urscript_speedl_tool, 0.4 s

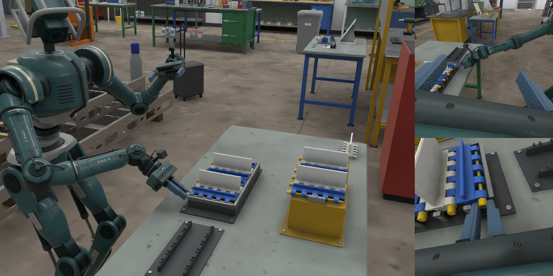R -62 668 1162, 80 53 -30, -35 0 -94, 11. L -165 390 1620, -16 11 -98, -96 22 19, 110. Base. Camera 709, 1 37 93, 100 -2 0

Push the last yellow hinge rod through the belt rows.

speedl(in_tool([0.006, 0.000, -0.004, 0.00, 0.02, 0.01]), a=5) # right
rq_move(194) # right
speedl(in_tool([0.000, 0.000, 0.000, 0.00, 0.00, 0.00]), a=5) # left
rq_move(0) # left
set_base([0.000, 0.000, 0.000])
